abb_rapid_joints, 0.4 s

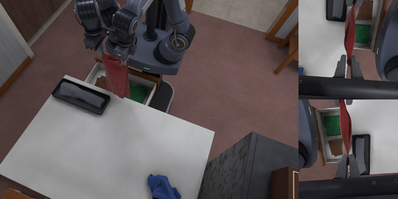R joints -39 8 -10 103 -13 77 -57, 353 -104 1186, 0 7 -100, 100 0 0, 4. L joints -93 43 -83 96 -152 -82 96, 354 14 1188, 0 -7 -100, -100 1 0, 10. Torso joints 590. Base. Camera 880 295 1940, -45 -13 -88, -36 93 5
T_ROB_R: MoveAbsJ [-38.9,7.9,-9.6,103.2,-13.1,77.2,-56.8], vmax, fine, tool0;
T_ROB_R: g_MoveTo 4.4;
T_ROB_L: MoveAbsJ [-93.4,43.4,-82.9,96.4,-152.5,-82.2,96.3], vmax, fine, tool0;
T_ROB_L: g_MoveTo 10.0;
Set_torso [590.0];
Set_base [0.0,0.0,0.0];

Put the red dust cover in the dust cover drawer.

T_ROB_R: MoveAbsJ [-38.8,7.9,-9.6,103.2,-13.1,77.1,-56.8], vmax, fine, tool0;
T_ROB_R: g_MoveTo 0.0;
T_ROB_L: MoveAbsJ [-93.3,43.5,-82.9,96.3,-152.4,-82.2,96.3], vmax, fine, tool0;
T_ROB_L: g_MoveTo 6.0;
Set_base [-41.5,-109.6,0.0];
